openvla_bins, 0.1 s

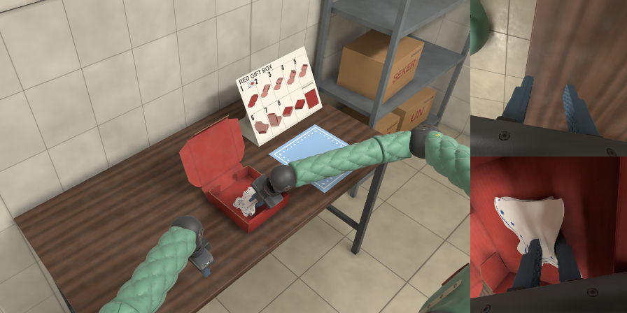R 73 168 1577, -40 47 79, 61 78 -15, 18. L -101 330 1273, 12 64 76, -68 -50 53, 38. Base. Camera 1214, 0 -74 -68

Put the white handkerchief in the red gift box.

129 127 128 128 128 128 43 128 128 128 128 128 128 89 128 128 128
